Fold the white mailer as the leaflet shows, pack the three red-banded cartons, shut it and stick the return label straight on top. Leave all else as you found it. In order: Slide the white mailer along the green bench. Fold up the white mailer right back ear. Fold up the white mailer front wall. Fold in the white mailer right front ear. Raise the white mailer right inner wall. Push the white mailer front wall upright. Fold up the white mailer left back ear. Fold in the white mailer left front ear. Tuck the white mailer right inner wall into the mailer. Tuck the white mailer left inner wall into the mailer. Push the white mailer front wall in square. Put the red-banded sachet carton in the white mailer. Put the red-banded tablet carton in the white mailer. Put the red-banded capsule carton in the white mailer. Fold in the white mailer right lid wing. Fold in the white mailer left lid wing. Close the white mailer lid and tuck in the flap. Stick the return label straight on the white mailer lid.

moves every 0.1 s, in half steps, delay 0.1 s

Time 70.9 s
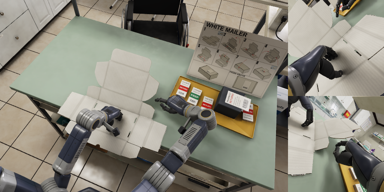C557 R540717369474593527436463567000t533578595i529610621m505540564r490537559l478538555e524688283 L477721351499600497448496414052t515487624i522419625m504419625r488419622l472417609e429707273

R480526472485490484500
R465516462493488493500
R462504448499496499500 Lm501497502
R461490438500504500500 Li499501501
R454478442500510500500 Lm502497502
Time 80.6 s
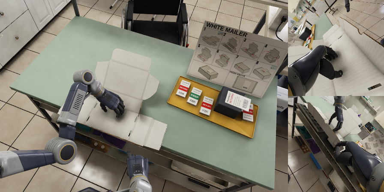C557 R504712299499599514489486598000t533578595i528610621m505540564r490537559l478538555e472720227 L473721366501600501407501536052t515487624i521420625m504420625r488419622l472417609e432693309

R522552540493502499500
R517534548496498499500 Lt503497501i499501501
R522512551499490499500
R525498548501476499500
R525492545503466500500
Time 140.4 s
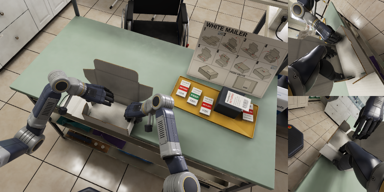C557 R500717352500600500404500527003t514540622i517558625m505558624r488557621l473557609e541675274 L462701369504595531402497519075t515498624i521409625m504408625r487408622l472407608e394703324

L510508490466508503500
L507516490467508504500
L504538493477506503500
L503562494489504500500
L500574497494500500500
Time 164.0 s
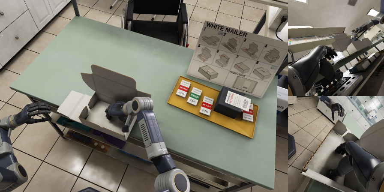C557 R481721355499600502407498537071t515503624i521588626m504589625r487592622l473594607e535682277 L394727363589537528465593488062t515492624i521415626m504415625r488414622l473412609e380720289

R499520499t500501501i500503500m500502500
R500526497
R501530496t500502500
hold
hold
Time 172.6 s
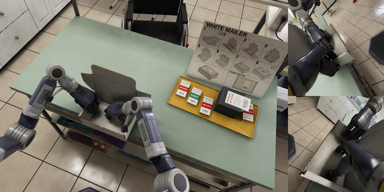C557 R480721355499600502407498537075t515501624i521589626m504592625r487592622l473594607e534682278 L445715367500600500408500538015t515464621i520434624m504433624r487434622l473432609e385701327

hold
hold
L499504501
L500502500
L500500500
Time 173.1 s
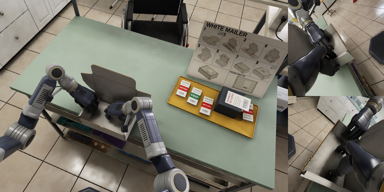C557 R480721355499600502407498537075t515500624i521589626m504592625r487592622l473594607e534682278 L445715367500600500407500538012t515462621i521436624m504435624r488435622l472435609e385701327

Lt505470485i499518494m500509498r500504499l500502500
L504496499l500503500
Lt505472485i500517495m500507499r500503500l500503500
Lt505471484i500518493m500508497r500503499l500503500
Lt505470483i500518493m500509497r500504499
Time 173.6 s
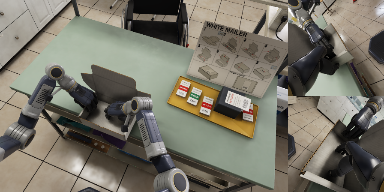C557 R480721356499600502407498537075t515500624i521589626m504591625r487592622l473594607e534682278 L444715367499600499407500538004t515459621i521440624m504440624r488439621l472438609e385701327

Lt505469483i499518493l500502500
Ll501503499
hold
hold
L506496500
L506494500
L503492500t506468482l500501500
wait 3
Lt503483493i501509497m500504499r500502500l500501500
Lt500501500i500501500m500501500r500501500l500500499
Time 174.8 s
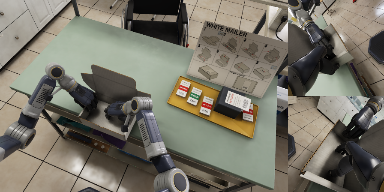C557 R480721356499600502407498537075t515500624i521589626m504591625r487592622l473594607e534682278 L444715367499600499407499538004t515459622i519441624m504440624r487440621l472440609e385701327

Lt500501500i500499500m500499500r500498500l500498500
Lt500502500i499497500m500497500r500497500l500497500
L503498500t500500499
Li500499500m500499500r500499500
L503502503506500494500i500502500m500501500
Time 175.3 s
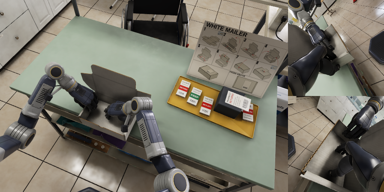C557 R480721355499600502407498537075t515500624i521589626m504592625r487592622l473594607e534682278 L444714367500600500407500538011t515464623i519438625m504438625r487437621l472438609e385701327

L504504507517498486500t500498499r500501500e483518480
L504506510524496479500
L504506510526496477500t500497499
L506506511526496477500
L507506513527496479500
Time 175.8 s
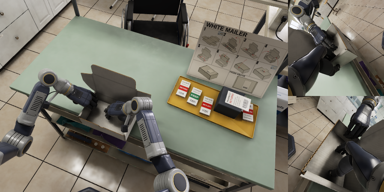C557 R480721355499600502407498537075t515500624i521589626m504592625r487592622l473594607e534682278 L446714369515597518407508536009t515464622i519440625m504439625r487438621l472437609e382706321

L506508511527496479500
L506508511526496477500t499496499
L506508511526496477500
L507508513527496479500t499495498
L507508513527496479500t500494498
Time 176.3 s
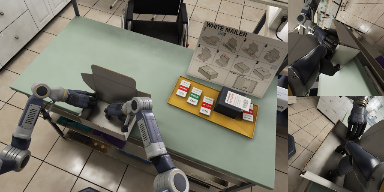C557 R480721356499600502407498537075t515500624i521589626m504592625r487592622l473594607e534682278 L447715373533584542408518536009t515464622i519440625m504439625r487438621l472437609e380714307

L508508511527496476500
L507506510521498482500t500493498
L506504506509498492500t500492497r500500499
L506504506t499491497
Lt499491497r500501499
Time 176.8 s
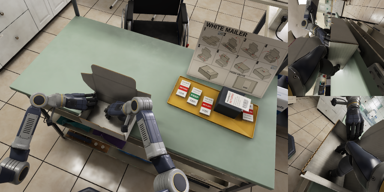C557 R480721355499600502407498537075t515500624i520589626m504592625r487592622l473594607e534682278 L448716376543570557410524537009t516463622i519440625m504439625r487437621l472436609e381718296

Lt499505502i502503501m500504501r500499500
Lt499507503
Li502504500m500502500r500499501
Li501506500m500498500
Lt500501500i500506500
Lt501498500i500504500m500501500
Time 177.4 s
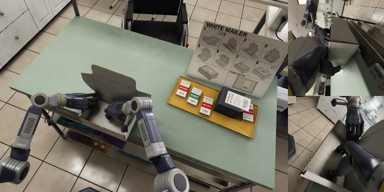C557 R480721356499600502407498538075t515500624i520589626m504592625r487592622l473594607e534682278 L449716376543570557410525537012t514470624i521445626m504441625r487435622l472437609e381718296

Lt501493498i499503498m500503499r500502499
Lt501488497i499505497m501505499l501501500
Lt501486496i499507496m501504498
hold
Li500508497m500504498
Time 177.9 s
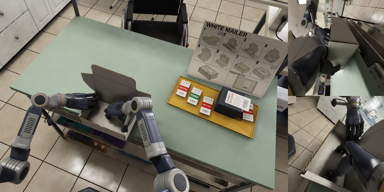C557 R480721356499600502407498537075t515500624i520589626m504592625r487592622l473594607e534682278 L449716376543570557410525537006t515465624i522446625m504443625r487437621l472436609e381718296

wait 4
L499500499
hold
hold
L500502500
L500506500
L500512500
L500518500
L500522500t503489497l500503499
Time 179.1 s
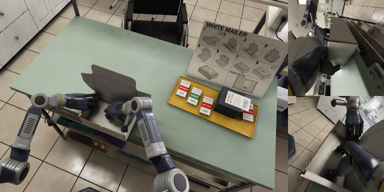C557 R480721355499600502407498537075t515500624i520589626m504592625r487592622l473594607e534682278 L449717376543570557410525537005t514465623i522446625m504443625r487437621l472436609e381718296

L500524500
L501528501t507489497l502504499
L500530503
L500530503t505488496l503502500
hold
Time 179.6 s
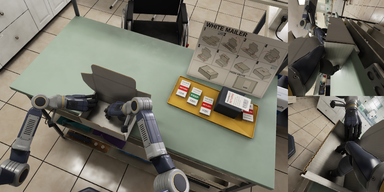C557 R480721355499600502407498538075t514501624i520589626m504592625r487592622l473594607e534682278 L449718376543569558410525537005t511464623i522447625m504443625r487437621l470435609e381718294

R503536497 L501530504
hold
hold
R504522499 L501516504
R504504499t501506501i501498500m500495500r500491500l500492502 L501504504t505492498i499506498m500503499l501501500
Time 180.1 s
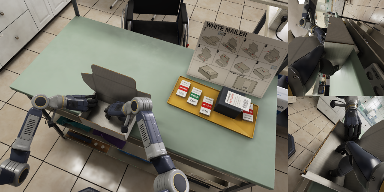C557 R480721355500600502407499538075t514501624i520590626m504592625r487592622l473594607e534682278 L448719376542570557410525536004t510464623i522446625m504442625r487437621l472434610e381718295

R501466499t501510500i501494500m500493500l500491502 L501504504t502497500i500502500m500501500l500501500
R501422496t501514500i501492500m500492500e516466507 L501500501500502500500t500501500i500499500m500499500r500499500l500499500
R500402489503504503500t501513500i500493500m500495500e521460502 L497484494493502507500t500502500i500498500m500498500r500497500l500498500
R499410479506510503500t500500499i500499500r500497500l500498500e523470489 L497464492483504514500t500503500i500497500m500497500r500496500l500496500
R499446473507512504500t500504500i500493500m500490500r500489500l500490500 L497462492482504515500t500504500i500496500m500496500r500495500l500495500
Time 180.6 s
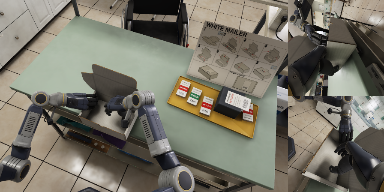C557 R481705354498600503408497540052t516516625i521582626m504584625r487583622l473585609e537676278 L448716376540575553410523536009t510466623i522444626m504441625r487435621l472433610e381718297

Rt499509500i500488500m500488500r500488500l500489500 Lt502509500i500488499m500492500r500493500l500494500
R500500494m500488500r500493500l500490500 L500498497t503507501r500497500l500498500
Rt500503499i500498499m500499499r500496500l500496500 Lt504504501i499492500m500495500r500501501
R499498499t500500499i500497500m500499500r500497500l499500500 L499500499
R497496503499498499500t500501500i500497500m500499500l499499500 L497500497503498497500l500501499
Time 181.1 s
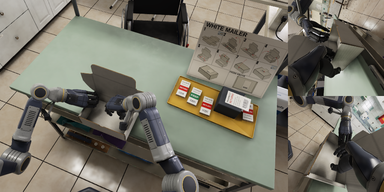C557 R481701352497600505410495543034t515523624i521572625m504572625r487571622l473572610e540675275 L448713375537580547409520536028t513475624i521432625m504432625r487430622l472428610e380715304

R494494508499496496500t501507499i500493499m500496500 L496502496504498496500
R493492493501506499500t500499500i500499499m500499500l500499500 L497490494497500503500t501500500
R497492466508520506500t500501500i500499500l500499500 L499470493487502513500
R502496448513528510500t500505500i500498500m500499500 L499456490479504518500
R502500442513530510500t500499500i500501500m500500501 L497454489476504521500
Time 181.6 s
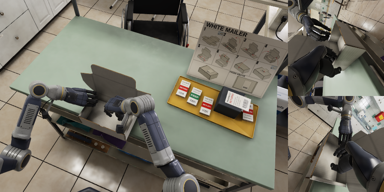C557 R480699348496600509414492551029t515525624i521567625m504570625r487569622l472571610e541676273 L447709374533584543408518535028t515475624i521431625m504432625r487432622l473429609e380714307

R499502442513530510500t500499500i500502500m500498500e510542419 L496454490476504521500
R497502443513530510500t500497501 L496456493476502518500
R497502446511530509500 L492468477480492508500
R497504446511530509500 L487484456489480494500
R496502445513530510500 L483496443493470484500
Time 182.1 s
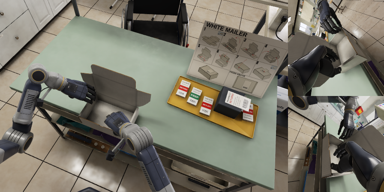C557 R480700334491597523434477571029t515525625i521568625m504568625r487569622l472571610e542689250 L446699369521595524406513530028t515475624i521431625m504432625r487432622l473429609e381705323

R496502445513530510500 L482500439494468483500
R497506449511530509500 L483504441494468483500
R499510456511530509500e430550415 L485506442493468482500
R497518469511530509500e421540415 L485506442492468483500
R496526482511530509500e432522421 L486504441493468484500
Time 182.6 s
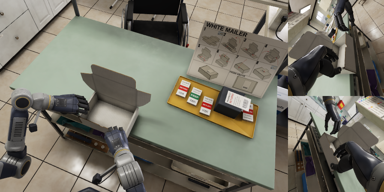C557 R480701321491592537460462583028t515525625i521568625m504568625r487569622l472571610e528705225 L442699352529592526405530499028t515475624i521431625m504432625r487432622l473429609e381717301

R497536494511530509500e456502428 L488504442493470484500
R499546504511530509500e471494439 L486506443494470483500
R497550508513530510500e482492456 L490512453494468483500
R496548510514530509500e500490475 L494520463493468484500
R494534506508520506500e509490492 L502532479492468483500
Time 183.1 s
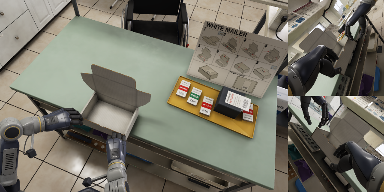C557 R479712322496586550490450586028t515525625i521568625m504568625r487569622l472571610e515707207 L439702338535589530416544469028t515475624i521431625m504432625r487432622l473429609e384721268

Re504494499 L509544494493468482500
L510554504494468483500
R500500500 L510554507494470483500
R504500510e510502513 L511538514496478490500
R508500523e520502528 L511516526499490496500
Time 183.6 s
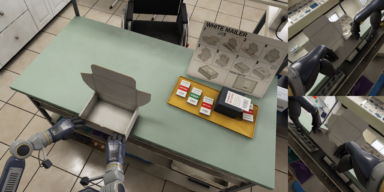C557 R479715323497585552496447585028t515525625i521568625m504568625r487569622l472571610e516705206 L442714338539585535436552444028t515475624i521431625m504432625r487432622l473429609e386711238

R513500533e524502538 L514502534
R515500538e527502544 L515500538
R515500541e522504543 L515500538
R515498541 L515498538
R515498538503500500500 L515498538
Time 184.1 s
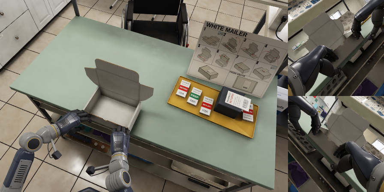C557 R483715333497585552495448585028t515525625i521568625m504568625r487569622l472571610e523706217 L446715348539585536438553442028t515475624i521431625m504432625r487432622l473429609e386716248

R515498538 L514498537500498500500
R515498538 L514498537
R515498538 L513498538
R504490513 L504490513
R492476477t500499499i500502500m500502500r500502500l500501500 L489476477t500502500i500498500m500498500r500497500l500498500
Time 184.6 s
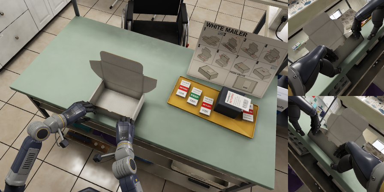C557 R487715344497585553495447585028t515525625i521568625m504568625r487569622l472571610e524707226 L450715359538585536438552441028t515475624i521431625m504432625r487432622l473429609e384720263

R497452475494506500500t500490499i500510500m500510500r500510500l500510500 L459470470500502503500t500503500m500497500
R513434496483512500500t500482500i500518500m500518500r500516500l500518500 L428470487497506506500m500498500
R521426516476514501500t500476500i500523500m500523500r500523499l499522497e541476612 L408472504494510508500
R523420523476516501500t500482500i500517500m500518500r500517500l500515496e557448629 L401472511493510510500
R524414524476516501500i500509500r500511499e557424632 L398472508493510510500
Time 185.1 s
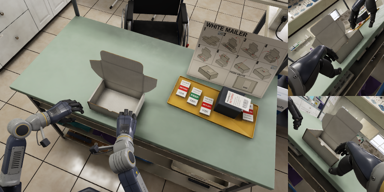C557 R490700342500591541503459591071t515504625i521590625m504590625r487590622l471593608e528705239 L434707355536588532433548443033t515477624i521429625m504429625r487429622l473427609e385720264

R524412521476516501500e546410623 L397470504494510508500
R524410518476518501500r500501500e532404612 L397468504494510508500
R525412517476518501500e518402598 L395468505491510508500
R518432516482514501500e508424568 L395470505490510510500
R507468507 L397470507493512510500e437480582
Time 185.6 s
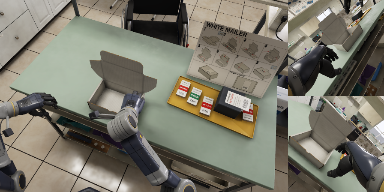C557 R497676347503598519518481596083t515498624i521596625m504596625r487596622l472597606e539681271 L406699356531592523425539447033t515478624i521429625m504429625r487429622l473427609e380720283

R501492499 L398468505493512510500e429474573
R501498496 L397468504493510510500e418466559
L398468505493510510500e406458539
L400470507493510510500e395452522
L422478504494506508500e417458507
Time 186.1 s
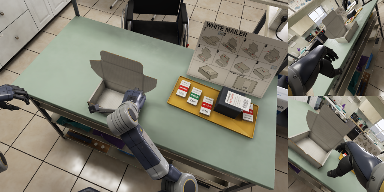C557 R498674348503598517520483596083t515498624i521596625m504596625r487596622l472597606e539676275 L378691358525596515417529453033t515478624i521429625m504429625r487429622l473427609e360713299

L463490500e459480498
L494496497
hold
hold
hold
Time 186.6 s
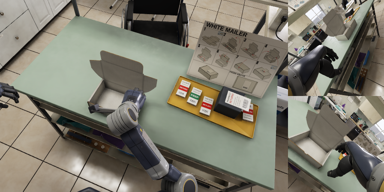C557 R498674348503598517520483596083t515498624i521596625m504596625r487596622l472597606e539676275 L370690358523597512415526454033t515478624i521429625m504429625r487429622l473427609e348707300

hold
R503498494 L499498496
hold
R501498496 L501496496
hold
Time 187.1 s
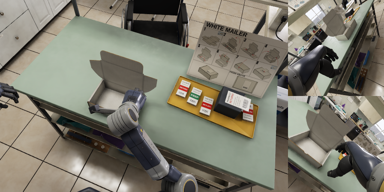C557 R498674347504598517520482596083t515498624i521596625m504596625r487596622l472597606e540677275 L370689358523597512415526454033t515478624i521429625m504429625r487429622l473427609e348707300

hold
hold
B504496500
B511488500
B520478500
R511504500499500501500 L510498501 B529468500
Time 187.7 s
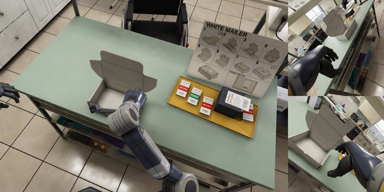C557 R499674348504598517520482596083t515498624i521596625m504596625r487596622l472597606e543676276 L372689359523596512415526454033t515478624i521429625m504429625r487429622l473427609e351707301

B536461499
B539457499
B540456499
B540457500
B537461500
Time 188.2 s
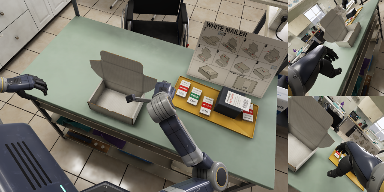C557 R529675359503599516520483596083t515498624i521596625m504596625r487596622l472597606e569676285 L400689370522597512415525454033t515478624i521429625m504429625r487429622l473427609e378707311

B531466500
B524473500
B516482500
B507493499
hold
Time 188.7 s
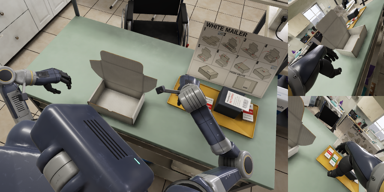C557 R551675367503599517520483596083t515498624i521596625m504596625r487596622l472597606e591676294 L422689378522597512415525454033t515478624i521429625m504429625r487429622l473427609e400707319

hold
hold
hold
hold
hold
